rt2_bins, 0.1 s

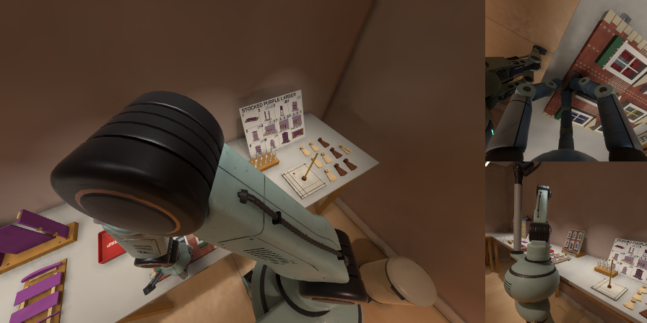R 212 318 58, 0 1 -100, 100 -1 0, 15, tips 0 -16 146, 13 8 146, -13 8 146. Base. Camera 35 172 745, 55 -31 -78, -49 -87 0

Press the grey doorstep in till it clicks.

0 128 128 124 128 128 128 228 128 128 128 128 128 128 128 128 128 128 128 128
